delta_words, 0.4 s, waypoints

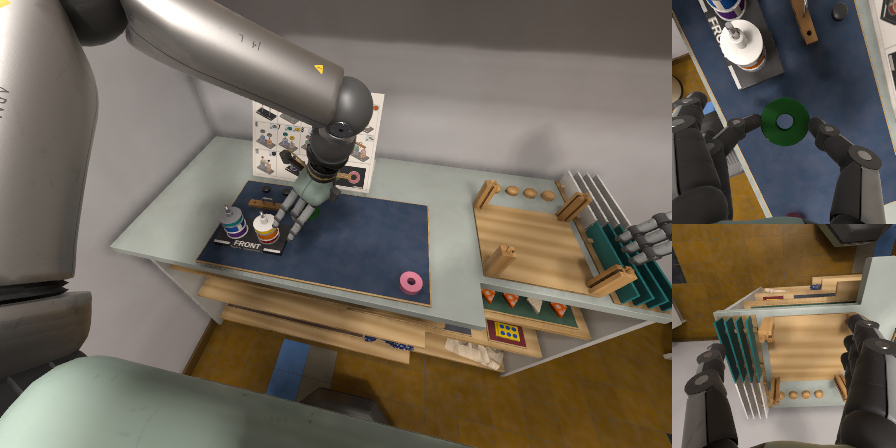R 575 357 232, 0 100 0, -98 0 20, 126, tips 0 -75 145, 23 74 147, 0 74 147, -23 74 147. L -69 451 425, -27 94 21, 61 -1 79, 49, tips 0 35 145, 23 -84 142, 0 -31 146, -23 -84 142. Base. Head 12 50. Camera 596, 0 77 64, 100 0 0

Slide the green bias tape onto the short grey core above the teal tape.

R left 1 up 1 tipaway 0 L left 96 up 10 away 13 ccw 5 close 14t500489498i500505503m500516496r500506502 B500501500 E500500
